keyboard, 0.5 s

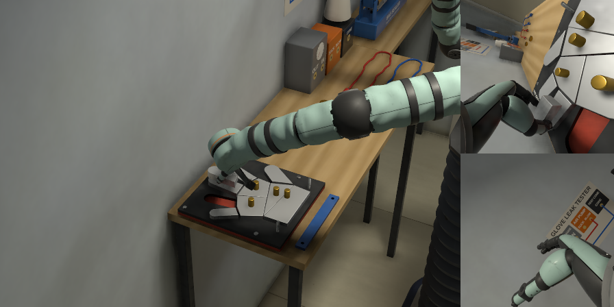R 293 614 1603, -90 -17 -41, -42 5 91, 81, tips 13 -10 103, 18 89 104, 3 89 105. L -32 1043 1301, -38 90 22, -44 3 -90, 16, tips 13 -18 104, 13 -55 106, 6 -37 53. Base. Camera 1096, -1 60 80, 100 2 0

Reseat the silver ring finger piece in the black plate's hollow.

L> a3 f1 s22 q6 j1 x15
